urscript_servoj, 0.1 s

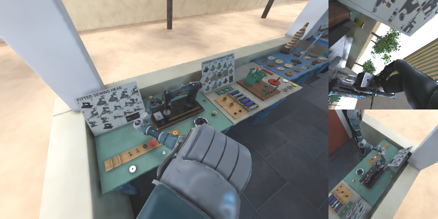R joints 8 21 -6 69 -78 -84 27, 429 -532 184, -49 -87 0, 84 -48 25, 0, tips 27 51 118, 24 55 124, 6 61 125, -10 43 56, -22 41 51. Torso joints 840. Base. Head -57 50. Camera 99 -73 797, 35 -53 -77, -84 -55 0
servoj([0.1394, 0.3749, -0.1111, 1.2066, -1.3654, -1.4653, 0.4654])
rq_move(255)
set_thumb([0.027, 0.051, 0.118])
set_index([0.024, 0.055, 0.124])
set_middle([0.006, 0.061, 0.125])
set_ring([-0.010, 0.043, 0.056])
set_little([-0.022, 0.041, 0.051])
set_torso([0.840])
set_base([0.000, 0.000, 0.0000])
set_head([-0.9904, 0.8750])

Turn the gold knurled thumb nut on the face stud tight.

servoj([0.1297, 0.3732, -0.1107, 1.2219, -1.3700, -1.4765, 0.4594])
set_thumb([0.020, 0.043, 0.120])
set_index([0.023, 0.056, 0.123])
set_middle([0.006, 0.057, 0.122])
set_ring([-0.010, 0.042, 0.058])
set_little([-0.021, 0.040, 0.054])
